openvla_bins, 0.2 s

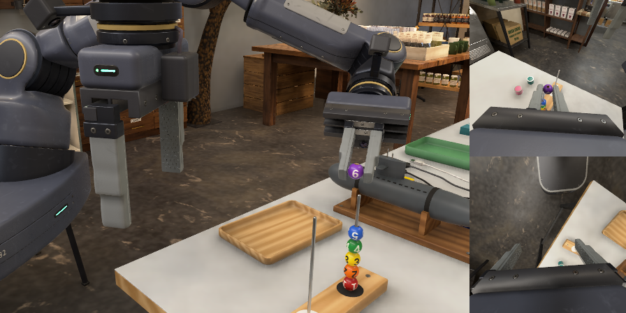R -77 23 407, 0 94 33, 23 -32 92, 110. L 154 17 581, -30 74 -60, -94 -12 33, 19. Camera 396, 0 -94 -33

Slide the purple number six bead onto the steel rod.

128 128 128 128 128 128 255 131 129 124 128 128 128 36
